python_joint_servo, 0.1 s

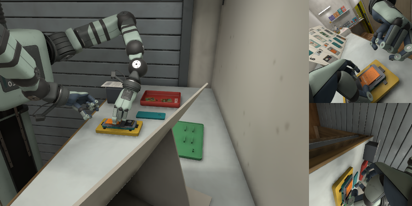R joints 123 5 51 142 4 52 -111, 333 86 55, 74 21 -64, -28 96 -1, 28, tips 13 11 90, 13 67 92, 5 37 62, -8 34 55. L joints 120 47 48 115 27 -27 -83, 404 113 34, -25 -7 -97, -28 96 1, 25, tips 14 -14 91, 14 -66 92, 5 -37 62, -8 -34 55. Torso joints 671. Base. Camera 773 -390 376, -37 83 -41, 91 41 1
right.servo_j([2.154, 0.086, 0.884, 2.471, 0.064, 0.905, -1.937])
right.gripper.move(0.028)
right.move_thumb(0.013, 0.011, 0.090)
right.move_index(0.013, 0.067, 0.092)
right.move_middle(0.005, 0.037, 0.062)
right.move_ring(-0.008, 0.034, 0.055)
left.servo_j([2.100, 0.815, 0.844, 2.005, 0.471, -0.468, -1.442])
left.gripper.move(0.025)
left.move_thumb(0.014, -0.014, 0.091)
left.move_index(0.014, -0.066, 0.092)
left.move_middle(0.005, -0.037, 0.062)
left.move_ring(-0.008, -0.034, 0.055)
torso.move(0.671)
base.move(0.000, 0.000, 0.000)

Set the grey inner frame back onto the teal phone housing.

right.move_index(0.013, 0.068, 0.092)
right.move_middle(0.005, 0.036, 0.062)
left.servo_j([2.105, 0.815, 0.844, 2.005, 0.474, -0.472, -1.440])
left.move_thumb(0.014, -0.013, 0.091)
left.move_index(0.014, -0.065, 0.092)
